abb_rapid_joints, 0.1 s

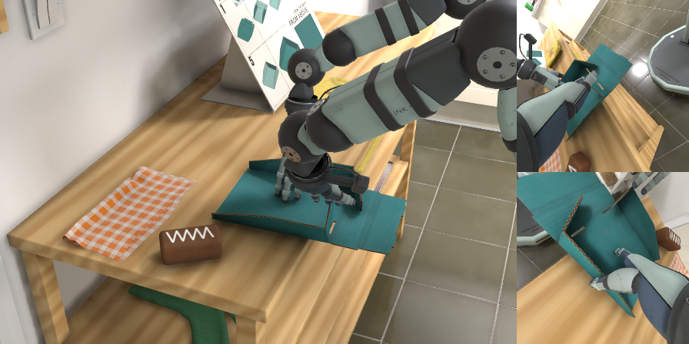R joints 129 0 21 75 4 -52 -82, 549 -88 822, 2 -39 -92, -3 92 -39, 77, tips 19 38 105, 22 120 81, 4 135 78, -15 122 81. L joints 155 9 1 110 -22 -42 -74, 438 158 877, -1 22 -97, -6 97 22, 24, tips 47 -88 62, 22 -120 82, 4 -128 86, -16 -121 83. Torso joints 563. Base. Camera 184 941 1502, 35 -77 -53, -91 -40 -2
T_ROB_R: MoveAbsJ [129.2,-0.1,20.9,75.4,3.7,-52.2,-82.1], vmax, fine, tool0;
T_ROB_R: g_MoveTo 77.3;
T_ROB_R: Set_thumb [19.2,37.5,104.9];
T_ROB_R: Set_index [22.4,120.2,81.2];
T_ROB_R: Set_middle [3.7,134.6,77.6];
T_ROB_R: Set_ring [-15.4,122.3,81.0];
T_ROB_L: MoveAbsJ [155.4,8.6,1.0,110.2,-21.6,-42.2,-74.2], vmax, fine, tool0;
T_ROB_L: g_MoveTo 24.0;
T_ROB_L: Set_thumb [46.8,-87.6,62.0];
T_ROB_L: Set_index [22.0,-119.9,81.9];
T_ROB_L: Set_middle [3.6,-128.5,85.8];
T_ROB_L: Set_ring [-15.5,-120.6,83.5];
Set_torso [562.9];
Set_base [0.0,0.0,0.0];

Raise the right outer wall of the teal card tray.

T_ROB_R: MoveAbsJ [128.4,-2.5,19.7,74.3,5.2,-53.0,-81.8], vmax, fine, tool0;
T_ROB_R: g_MoveTo 62.3;
T_ROB_R: Set_thumb [19.0,38.8,104.6];
T_ROB_R: Set_index [22.9,120.1,81.6];
T_ROB_R: Set_middle [1.6,123.8,90.5];
T_ROB_R: Set_ring [-15.2,121.8,81.7];
T_ROB_L: MoveAbsJ [159.6,13.6,-5.5,121.4,-23.5,-37.3,-82.0], vmax, fine, tool0;
T_ROB_L: g_MoveTo 24.2;
T_ROB_L: Set_thumb [46.9,-87.7,62.1];
T_ROB_L: Set_index [22.3,-120.8,81.4];
T_ROB_L: Set_middle [3.4,-128.5,86.0];
T_ROB_L: Set_ring [-14.5,-120.4,82.8];
Set_base [0.0,-0.2,0.0];
